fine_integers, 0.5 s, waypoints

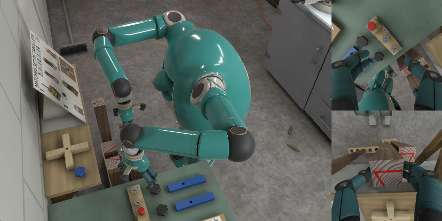R 341 117 933, 0 -1 -100, -7 100 -1, 53, tips 0 -35 145, 12 36 147, -12 36 147. L 348 412 1005, 0 0 -100, 76 -65 0, 75, tips 0 47 145, 12 -45 147, -12 -45 147. Base. Camera 389 1019 1966, -16 -67 -72, -97 24 -1
34058,11703,93254,-1054,31366,-221,5345,0,-3502,14500,1151,3552,14666,-1151,3554,14672,34766,41195,100509,28526,13043,18,7482,0,4676,14550,1152,-4518,14686,-1151,-4514,14675,0,0,0

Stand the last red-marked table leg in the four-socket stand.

34014,9834,87568,-1049,31356,-251,3864,0,-133,13312,1151,781,13942,-1152,785,13941,34705,41205,100532,28524,13044,30,7525,0,4698,14549,1151,-4599,14685,-1151,-4539,14677,-8,-16,0
